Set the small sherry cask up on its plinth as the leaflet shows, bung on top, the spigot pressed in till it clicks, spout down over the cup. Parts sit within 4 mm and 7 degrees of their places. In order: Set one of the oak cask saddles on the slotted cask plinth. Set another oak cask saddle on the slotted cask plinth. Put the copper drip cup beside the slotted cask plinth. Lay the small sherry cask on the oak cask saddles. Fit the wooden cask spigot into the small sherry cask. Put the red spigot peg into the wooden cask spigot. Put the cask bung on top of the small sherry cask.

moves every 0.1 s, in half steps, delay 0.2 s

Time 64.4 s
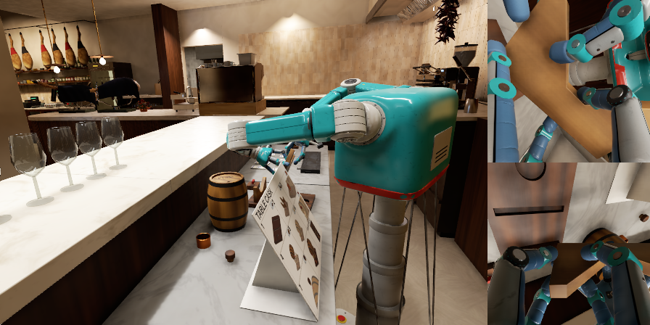C516 R550586547456583467428445458037t500476623i525500623m500527623r475500623e630516604 L541586532589542481546416530030t500521621i584500618m500477622r415500618e499542474

Rt500505500i495500500m500496500r505500500
Rt500505500i495500500m500496500r505500500
Rt500503500i495500500m500496500r501500500
Rt500499500i495500500m500495500r500500499
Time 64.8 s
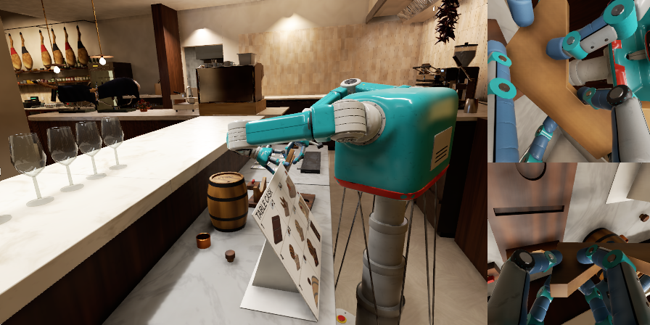C516 R550586547456583467428445458026t500482623i519500623m500522623r479500624e630516604 L541586532589542481546416531030t500521621i583500619m500477622r415500618e499542474

Ri497500500m500501500 L501496499
Rt500513494i484500492m500484493r519500491
Rt500524486i470500478m500470480r534500479
Rt500529479i462500466m500461469r541500468
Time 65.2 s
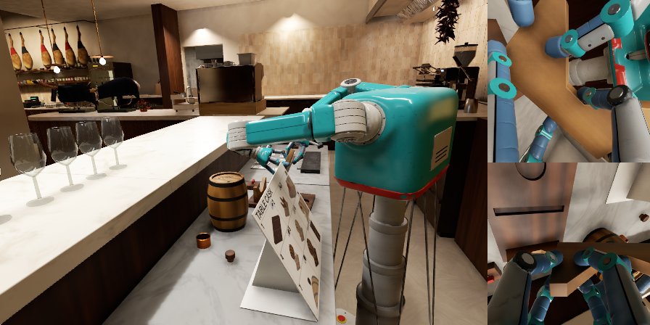C516 R550586547456583467428445458023t500484623i516500624m500520623r480500623e630516604 L541586532589542481546416531030t500521621i583500619m500477622r415500618e499542474

Rm500463470
Ri464500468 Lt500479489m500530483
Rt500526481 Lt500493497i501500500m500511496
Lt500501500m500499500
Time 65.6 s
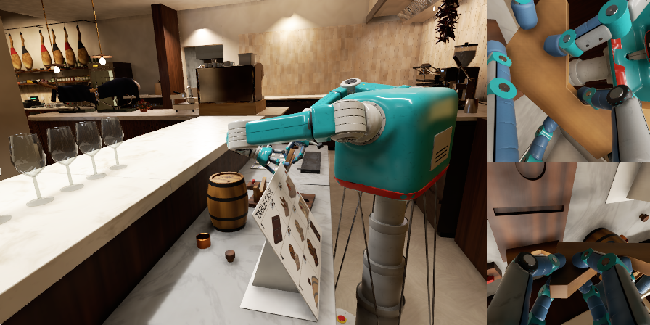C516 R550586547455583467428445458019t500486622i514500622m500519622r482500622e630516604 L541586532589542481546416530030t500521621i583500619m500477622r415500618e499542474

Lt500502500m500498500
Lt500503500m500498500
Lt500504500i499500501m500497500
Lt500513501i506500496m500488500r494500496
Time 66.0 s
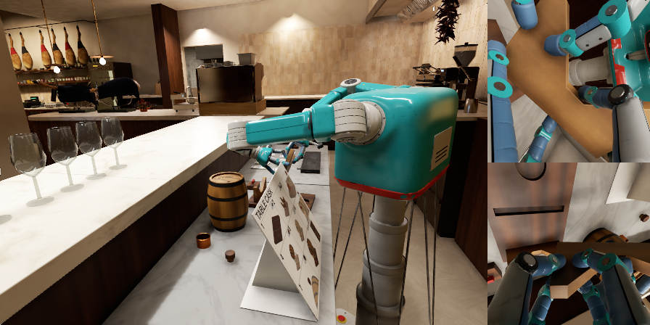C516 R550586547456583467428445458019t500486622i514500622m500519622r482500622e630516604 L541586532589542481546416531036t500524622i584500618m500474623r415500618e499542474

Lt500513501i508500494m500488500r492500494
Li509500493r494500496
Lm500495500
Lt500502500i506500495r496500497
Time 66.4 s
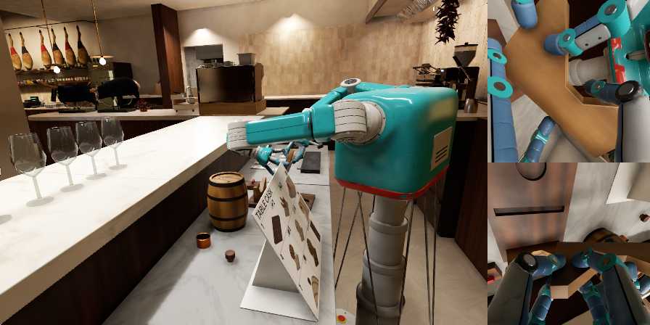C516 R550586547456583467428445458019t500486622i514500622m500519622r482500622e630516604 L541586532589542481546416530060t500537623i589500615m500463623r410500614e499541474

Li506500495r495500496
Lr495500496
hold
hold
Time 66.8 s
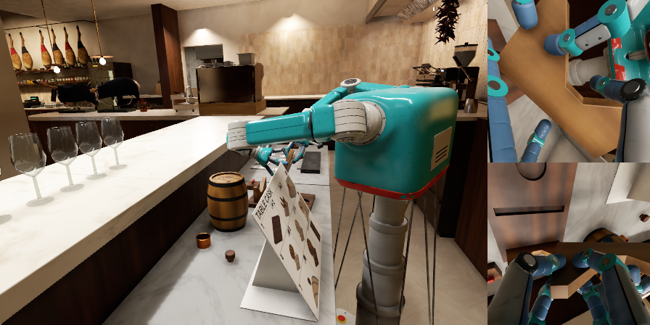C516 R550586547456583467428445458019t500486622i514500622m500519622r482500622e630516604 L541586532589542481546416530064t500538623i594500611m500461623r406500611e499541474

L497496500
L489492501
L473484506
Ri464501469m501463470r539501468 L458476508
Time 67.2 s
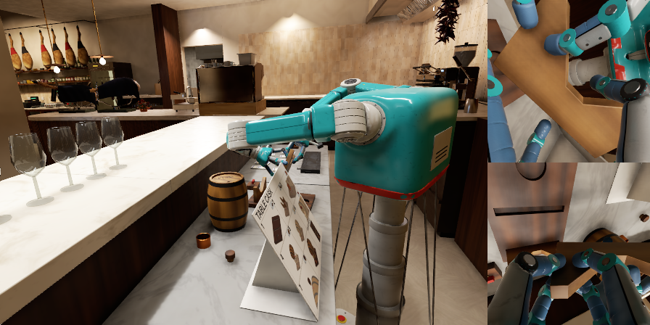C516 R550586547456583467428445458019t500486622i514500622m500519622r482500622e630516604 L540586532589542481546416531064t500539623i596500609m500461623r405500610e499541474

L448472510
R501500501501500499500 L447472509
R499522513508504491500 L466482505
R499548526517510481500e468498479 L490492502
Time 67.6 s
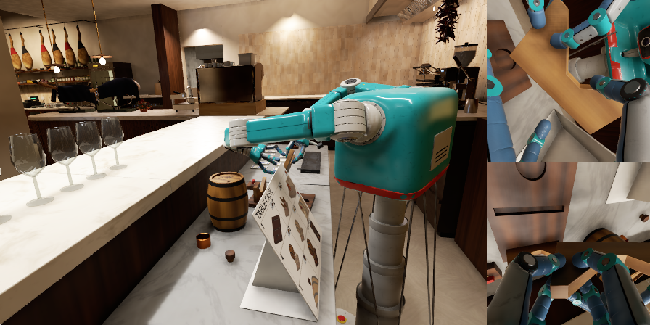C516 R550586547456584467428445458019t500486622i514500622m500519622r482500622e630516604 L530581535589542481546416530064t500539623i596500609m500461623r405500610e500540477

R498568536524512473500i464501469m501463471r539501468e453504469
R495576541528514471500i464501469m501463471r539501468e447516463
R495580541528514474500i464501469m501463471r539501468e448524462
R496572534524512479500i464501469m501463471r539501468
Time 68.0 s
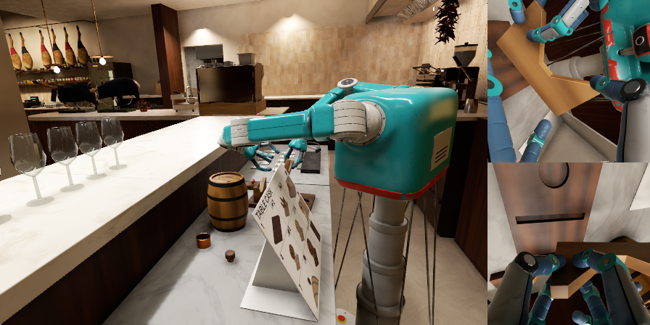C516 R550598554468593483418463457019t500486622i514500622m500519622r482500622e621518598 L528580535589542481546416530064t500539623i596500609m500461623r405500610e501539478

R498558523517508483500i464502469m501463471r539501468
R499540513509504490500i464502469m501463470r539502467
R500518506i464502469m501463470r539502467
Ri464502469m501463470r539502467
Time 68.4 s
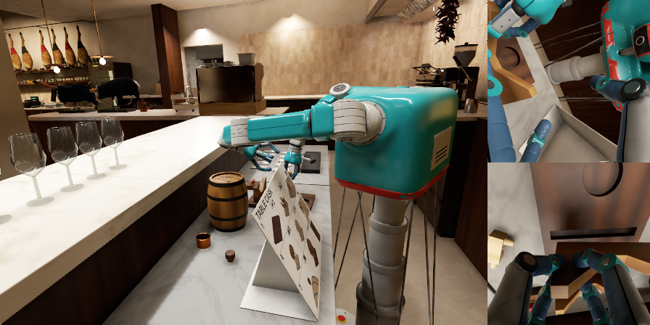C516 R549613561481598500411483459019t500486622i514500622m500519622r482500622e613524592 L528580535589542481546416530064t500539623i596500609m500461623r405500610e501539478

Ri464502469m501463470r539502467
Ri464502469m501463470r539502467
Ri464502469m501463470r539502467
Ri464502469m501463470r539502467
R504498498i464502469m501463470r539502467
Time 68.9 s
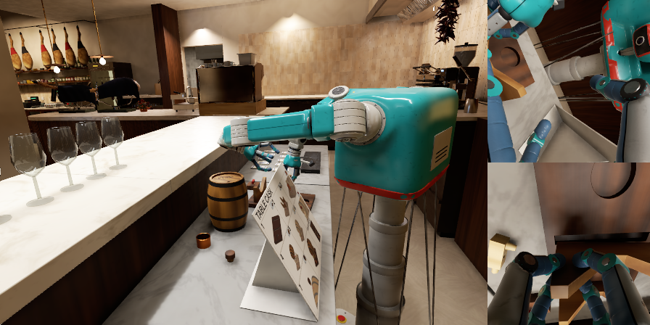C516 R549615561482598501410484459019t500486622i514500622m500519622r482500622e613525592 L528580535589542481546416530064t500539623i596500609m500461623r405500610e501539478

R508502500500498503500i464502469m501463470r539502467
R510504501499496504500i464502469m501463470r539502467
R506504500500496503500i464502469m502463470r539502467
R501504499500496503500i464502469m502463470r539502467
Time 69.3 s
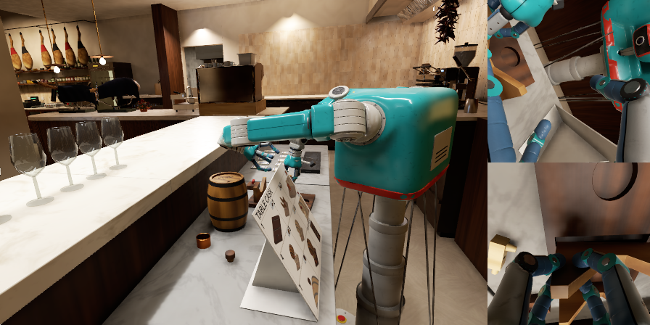C516 R550616561480598500411482458019t500486622i514500622m500519622r482500622e614525593 L528580535589542481546416530064t500539623i596500609m500461623r405500610e501539478

R500504497t500526482i464502469m502463470r539502467
R504504501i464502469m502463470r539502467
R509502502i464502470m502463471r539502467
R507500504498500496500i464502470m502463471r539502467
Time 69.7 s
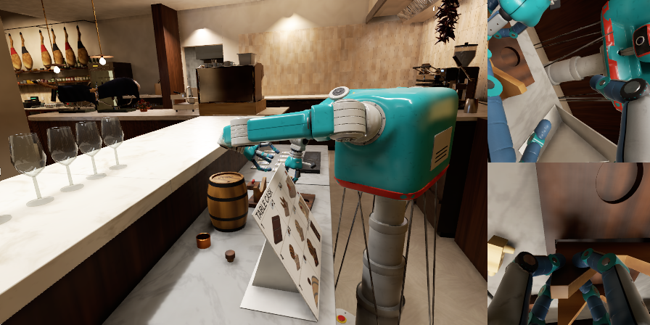C516 R550617561479598500412481456019t500486622i514500622m500519622r482500622e615526593 L528580535589542481546416530064t500539623i596500609m500461623r405500610e501539478

R500500503497500489500i464502469m502463470r539502467
R494502500496500483500i464502469m502463470r539502467
R492504500496500480500i464502470m502463471r539502467
R493506499498500482500i464502469m502463470r539502467
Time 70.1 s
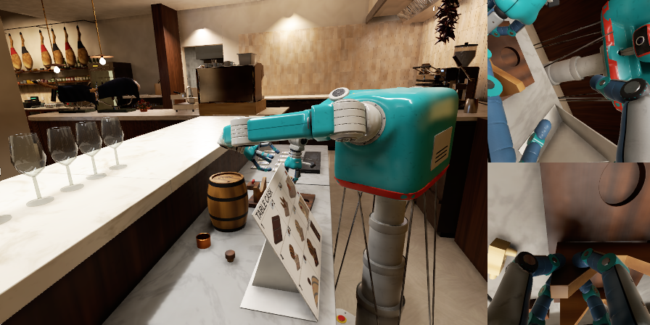C516 R550618562486599498411487456019t500486622i514500622m500519622r482500622e613528592 L528580535589542481546416530064t500539623i596500609m500461623r405500610e501539478

R494508498501500484500i464502469m502463470r539502467
R496510496501500490500i464502470m502463471r539502467
R498510496501500496500i464502469m502463470r539502467
R501506496i464502469m502463470r539502467
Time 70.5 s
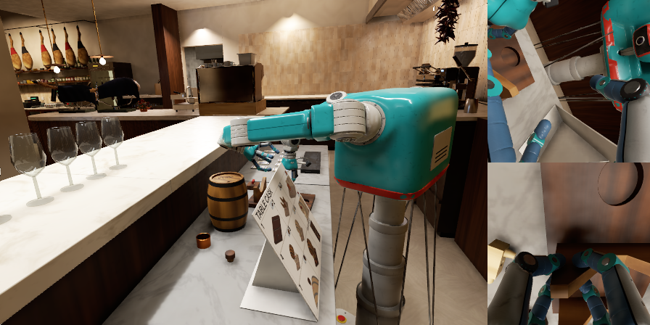C516 R548620562497600498410496456019t500486622i514500622m500519622r482500622e610532588 L527580535589542481546416530064t500539623i596500609m500461623r405500610e501539478

Ri464503469m502463470r539502467
Ri464503469m502463470r539502466
Rt501525482i464503469m502463470r539502466
Ri464503470m502463471r539502467
Ri464503470m502463471r539502467 Lt500502501i499500501m500498501r500500499
Ri464503470m502463471r539502467 Lt500510503i494500505m500490503r505500504
Ri464503470m502463471r539503467 Lt500520503i485500510m500478502r513500509
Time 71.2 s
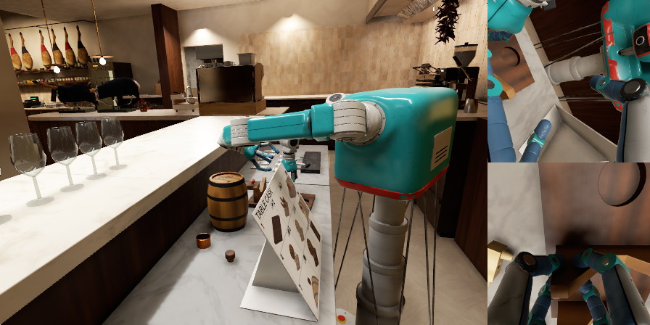C516 R548621562497600499410497456019t500486622i514500622m500519622r482500622e609532587 L528580535589542481546416530064t500539623i596500609m500461623r405500610e501539478

Ri464503470m502463471r539503467 Lt500528500i480500513m500472500r518500511
Ri464503470m502463471r539503467 Li483500510m500476498r515500508
Rt501525483i464503470m502463471r539503467 Lt500514497r508500503
Rt501525483i464503470m502463471r539503467 Lt500507498
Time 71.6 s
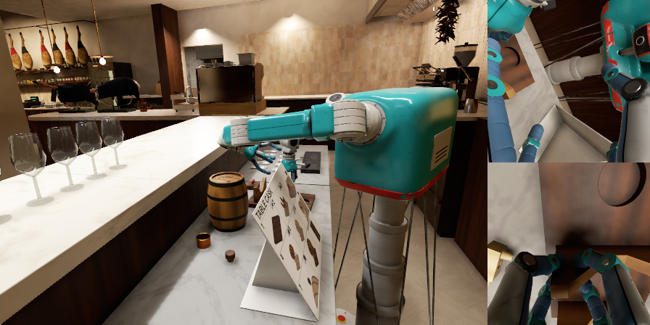C516 R548621562497600499410496456019t500486622i514500622m500519622r482500622e609532587 L528580535589542481546416530120t500567625i578500621m500433625r426500624e501539478

Rt501525483i464503470m502463471r539503467 Lt500503499r498500498
Rt501525483i464503470m502463471r539503467
Rt500514493i479502488m501478488r523502487 L492486485506496502500t500490500i491500500m500509500r505500497
Rt500500499i499500500m500499500r501500500 L477466463520490507500t500488500i487500500m500512500r508500497
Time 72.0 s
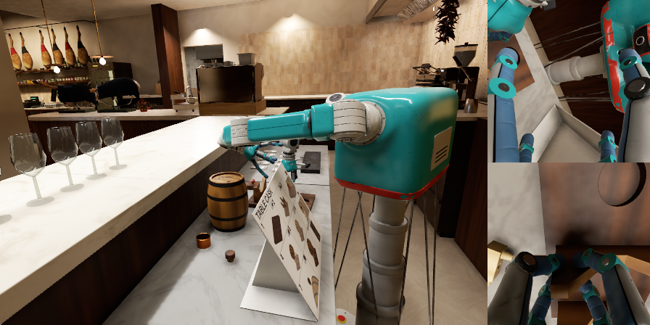C516 R548621562497600499410497456019t500486622i514500622m500519622r482500622e609532587 L528580535589542481546416530126t500573623i574500623m500427623r431500626e501539478

Rt500499500i501500500m500501500r499500500 L461448441533488511500t500489500m500510499
Rt500498500i503500500m500503500r498500500 L450436426545486513500t500492499i491500499m500509499r505500497
R500496500t500497500i503500500m500503500r497500500 L444434418548488516500t500494500i490500499m500510499r509500499e472446357
R500488500t500491500i510500500m500508500r493500500e499490499 L440438411546492520500t500495500i489500500m500511500r511500500e492446362
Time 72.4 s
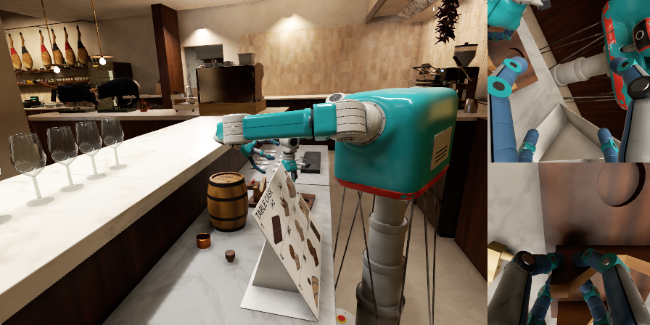C516 R548621562497600499410497456024t500484623i516500623m500521623r480500623e609532587 L521573527587549495549415519107t500560623i561500624m500439624r440500624e492531456

R500474500t500480500i521500500m500518500r482500500e499478501 L437452406537494528500t500494500i489500500m500510500r511500500e503452371
R500460500t500482500i518500500m500516500 L434470403526492537500t500493500i495500500m500505500r505500500e516454380
R501456499t500489500m500508500r491500500 L431490403514492545500t500493500i496500500m500504500r504500500e525454394
R501452499t500497500i504500500 L427500405509490551500t500501500i494500500m500506500r506500500
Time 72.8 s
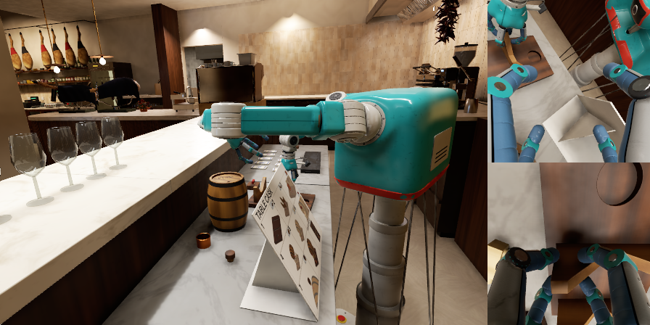C516 R548618562497600499410497456050t500469623i530500623m500532623r469500623e609529588 L508562508576562518563423496088t500553623i548500623m500451623r451500623e492520427

R501464499 L428514406509494551500t500490499i478500496m500523496r523500496
R501482499 L434526406511502548500t500497500i500500499m500501500r501500500
L441538407512510543500t500497500i501500500m500500501r500500501
L452552409511514539500t500502500i511500501m500489501r489500501
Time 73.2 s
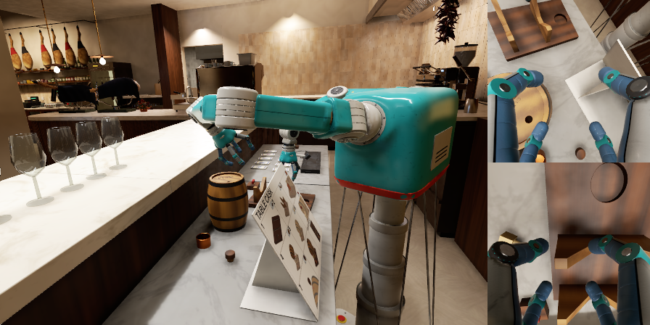C516 R548610562497600499410497456061t500463623i537500623m500537623r463500623e610524589 L491564488548583528587451495067t500545623i536500622m500464622r464500622e500512407

L457566413504514538500i506500501
L457576422498512538500
L457586435491512537500
L453592450484514536500
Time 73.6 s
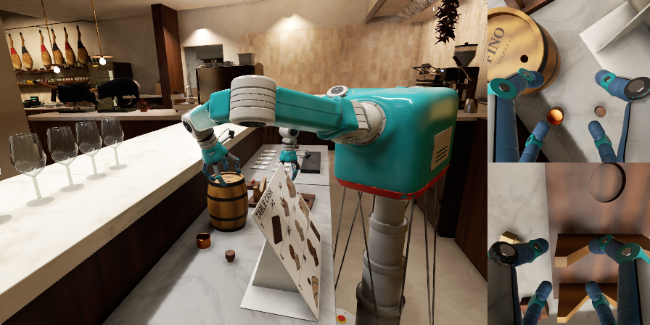C516 R548610562497600499410497456061t500463623i537500623m500537623r463500623e610524589 L478580467521593529597483483077t500546623i545500623m500455623r455500623e508509396

L450594472479518532500
L450596496479524527500
L456592520478530518500e452558559
L461582540478534510500e451562577
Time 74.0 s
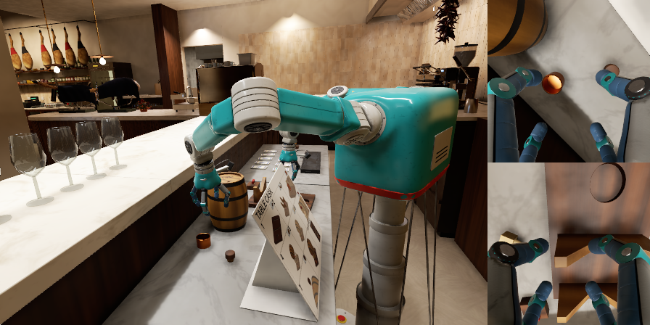C516 R548610562497600499410497456061t500463623i537500623m500537623r463500623e610524589 L469598460503599516596501473078t500546623i545500623m500454623r454500623e504516399

L469564547483532504500e459556576
L480548541487526499500
L489528528493518499500
hold
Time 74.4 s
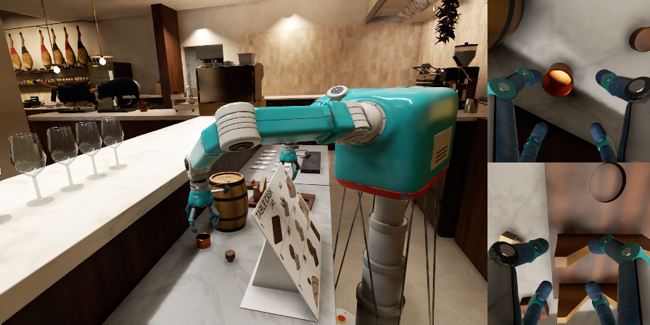C516 R548610562497600499410497456061t500463623i537500623m500537623r463500623e610524589 L460615468499600502587502451078t500546623i546500623m500454623r454500623e495528415

R501496499 L500498500
L501496499
hold
L500506500t500495500i495500500m500505500r505500500
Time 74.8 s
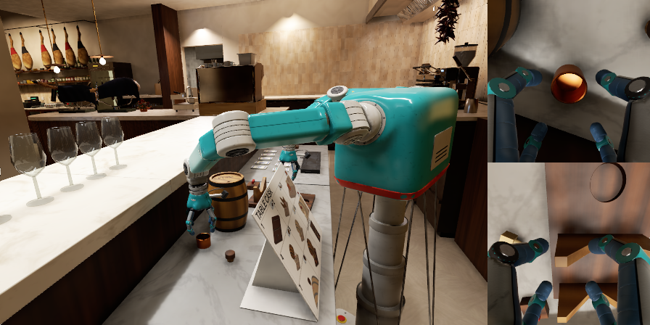C516 R548610562497600499410497456061t500463623i537500623m500537623r463500623e610524589 L459618470500600500584500446078t500546623i546500623m500454623r454500623e495530417

L500522500
L501536499t500495500i495500500m500505500r505500500
L501544499t500496500i494500500m500506500r506500500
L501544499t500487498i482500496m500518497r518500497
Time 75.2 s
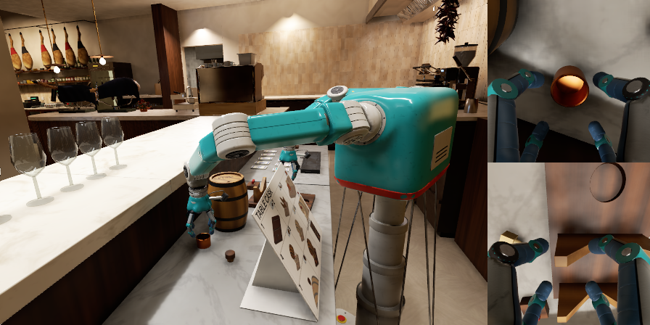C516 R548610562497600499410497456061t500463623i537500623m500537623r463500623e610524589 L459622470500600500584500446069t500541623i541500623m500459623r459500623e494532418

L501534499500500500500t500496499i494500499m500506499r506500499
L501522499t500503501i504500501m500496501r496500501
Lt500506501
Li506500501m500494501r494500501
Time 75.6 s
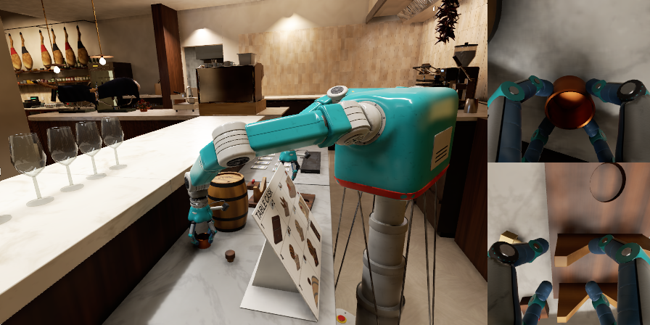C516 R548610562497600499410497456061t500463623i537500623m500537623r463500623e610524589 L459630470500600500584500446055t500536622i533500622m500467622r467500622e494537421

hold
hold
Lt500492500i491500500m500509500r509500500
Lt500488500i487500500m500512500r512500500
Lt500488500i487500500m500512500r512500500
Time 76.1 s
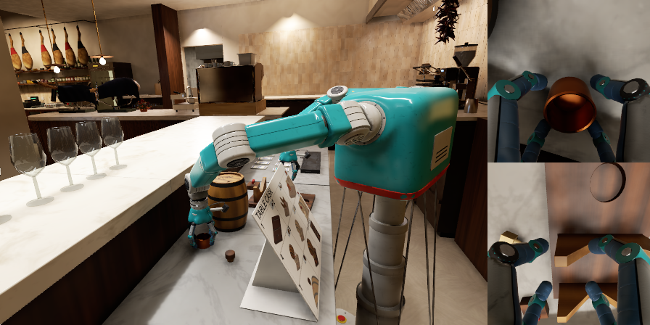C516 R548610562497600499410497456061t500463623i537500623m500537623r463500623e610524589 L459631470500600500584500446061t500537623i537500624m500463623r463500623e494537421

Lt500496499i494500498m500506498r506500498
Lt500486494i479500491m500521491r521500491
Lt500475488i465500480m500535481r535500481
Lt500471484i460500473m500540474r540500474
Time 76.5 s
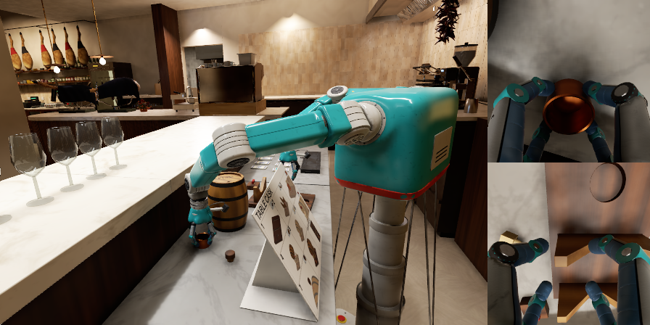C516 R548610562497600499410497456061t500463623i537500623m500537623r463500623e610524589 L459631470500600500584500446043t500528623i528500623m500472623r472500623e494537421

hold
hold
Lt500472484
Li461500474
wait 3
R495474506500500506500 L503476497500498500500
R485450516503500511500 L505454494501494501500
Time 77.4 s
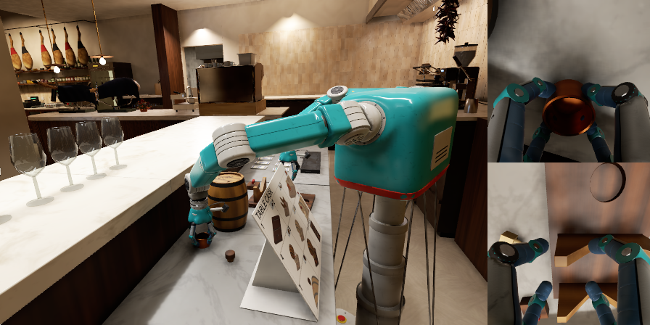C516 R548610562497600499410497456061t500463623i537500623m500537623r463500623e610524589 L459631470500600500584500446041t500527622i527500622m500472622r473500622e494537421

R478436528505500518500 L513430485506484500500
R469436534507500522500 L524414476507472498500
R465450539508500524500 L537402474508462494500
R468472536508500524500e510480506 L551396479506456490500
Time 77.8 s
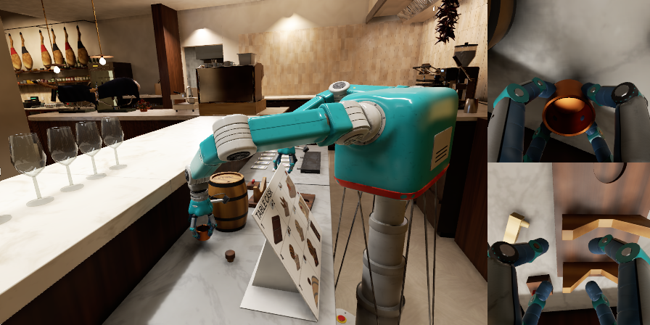C516 R542598568485599502411487456061t500463623i537500623m500537623r463500623e614517592 L462618467500600503590501456041t500527622i527500622m500473622r473500622e496528413

R482486524505500515500e507486504 L563396492502458480500
Re501496501 L570400512498464472500
L575408530494474465500
L579416544489480461500
